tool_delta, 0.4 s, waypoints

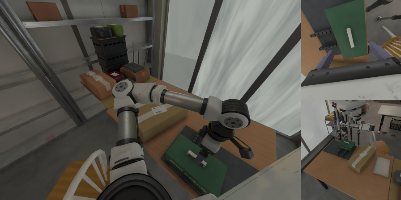R 228 435 183, 0 100 0, -68 0 -74, 110. Base. Head -21 41. Camera 668, 0 66 75, 100 0 0

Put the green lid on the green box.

done
